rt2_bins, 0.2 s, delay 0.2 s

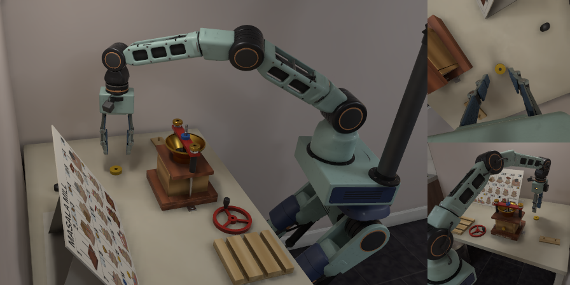R 681 -82 95, 0 3 -100, 100 0 0, 54. Camera 648 1057 783, -19 -85 -50, -98 16 11

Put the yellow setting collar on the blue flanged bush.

0 128 128 124 128 128 128 155
